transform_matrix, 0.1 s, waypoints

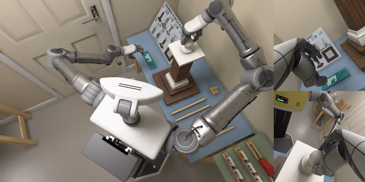R 561 -27 1209, 1 1 -100, -67 74 0, 28, tips 13 19 134, 16 79 135, 7 47 74, -10 44 66. L 542 300 860, 31 -21 -93, -76 53 -37, 54, tips 13 -16 134, 25 -86 135, 6 -86 135, -11 -86 131. Base. Camera -39 -141 1997, 27 25 -93, 51 -86 -8
right matrix: -0.741 -0.671 0.012 0.561 -0.671 0.741 0.007 -0.027 -0.014 -0.003 -1.000 1.209; gripper: 0.028; thumb: 0.013 0.019 0.134; index: 0.016 0.079 0.135; middle: 0.007 0.047 0.074; ring: -0.010 0.044 0.066
left matrix: -0.573 -0.760 0.305 0.542 -0.819 0.533 -0.212 0.300 -0.002 -0.372 -0.928 0.860; gripper: 0.054; thumb: 0.013 -0.016 0.134; index: 0.025 -0.086 0.135; middle: 0.006 -0.086 0.135; ring: -0.011 -0.086 0.131
base: 0.000 0.000 0.000

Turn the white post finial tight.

right matrix: -0.743 -0.669 0.012 0.561 -0.669 0.743 0.005 -0.026 -0.012 -0.005 -1.000 1.209; gripper: 0.013; thumb: 0.016 0.045 0.128; index: 0.019 0.057 0.129; ring: -0.010 0.044 0.065
left matrix: -0.575 -0.758 0.307 0.543 -0.818 0.532 -0.218 0.301 0.002 -0.377 -0.926 0.859; gripper: 0.053; middle: 0.006 -0.085 0.135
